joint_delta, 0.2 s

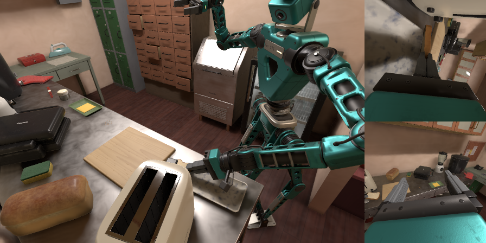R joints 43 63 10 128 -109 67 7, 447 -293 489, 93 36 -7, 37 -89 26, 94. L joints 52 78 -90 109 -42 -18 24, 500 323 42, 86 -29 -42, 36 -21 91, 6. Torso joints 226. Camera 541 773 589, -4 -80 -59, -99 10 -6

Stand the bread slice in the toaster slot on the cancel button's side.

L551507465517607504405501
